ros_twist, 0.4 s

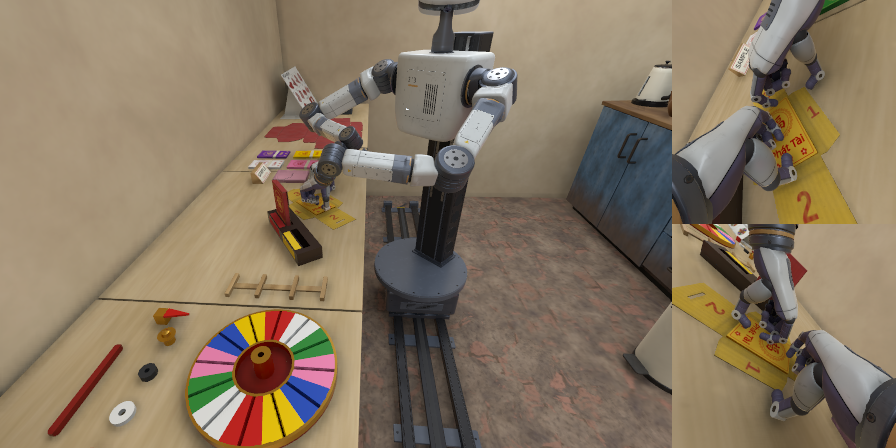R 497 -127 13, 31 -1 -95, 95 -4 31, 37, tips 14 11 112, 15 82 114, 6 43 74, -10 40 66, -22 39 59. L 556 -56 2, 2 4 -100, 4 100 4, 11, tips 17 -27 107, 18 -64 107, 6 -43 74, -10 -40 66, -21 -40 60. Base. Camera 1094 689 525, -53 -65 -54, -76 65 -4

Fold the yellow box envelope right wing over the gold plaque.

right_twist: {linear: {x: 0.009, y: -0.001, z: 0.006}, angular: {x: 0.00, y: 0.00, z: 0.00}}
right_gripper: {position: 0.037}
right_thumb: {thumb_x: 0.000, thumb_y: 0.000, thumb_z: 0.000}
right_index: {index_x: 0.000, index_y: 0.000, index_z: 0.000}
right_middle: {middle_x: 0.000, middle_y: 0.000, middle_z: 0.000}
right_ring: {ring_x: 0.000, ring_y: 0.000, ring_z: 0.000}
right_little: {little_x: 0.000, little_y: 0.000, little_z: 0.000}
left_twist: {linear: {x: 0.000, y: 0.000, z: 0.000}, angular: {x: 0.00, y: 0.00, z: 0.00}}
left_gripper: {position: 0.014}
left_thumb: {thumb_x: 0.000, thumb_y: -0.002, thumb_z: 0.000}
left_index: {index_x: -0.001, index_y: -0.004, index_z: 0.001}
left_middle: {middle_x: 0.000, middle_y: 0.000, middle_z: 0.000}
left_ring: {ring_x: 0.000, ring_y: 0.000, ring_z: 0.000}
left_little: {little_x: 0.000, little_y: 0.000, little_z: 0.000}
cmd_vel: {linear: {x: 0.000, y: 0.000}, angular: {z: 0.000}}
